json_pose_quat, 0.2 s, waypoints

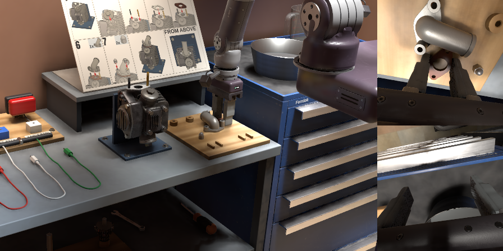R 314 -155 222, 0 0 -100, 0 100 0, 94. L 438 134 26, -1 0 -100, 100 3 -1, 34. Base. Camera -792 1210 703, 72 -56 -40, -59 -80 6
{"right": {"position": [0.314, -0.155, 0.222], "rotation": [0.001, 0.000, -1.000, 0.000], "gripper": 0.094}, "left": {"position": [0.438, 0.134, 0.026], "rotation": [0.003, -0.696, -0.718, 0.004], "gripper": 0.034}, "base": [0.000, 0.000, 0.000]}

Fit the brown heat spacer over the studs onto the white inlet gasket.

{"left": {"position": [0.438, 0.137, 0.079], "rotation": [0.005, -0.697, -0.717, 0.002], "gripper": 0.030}}
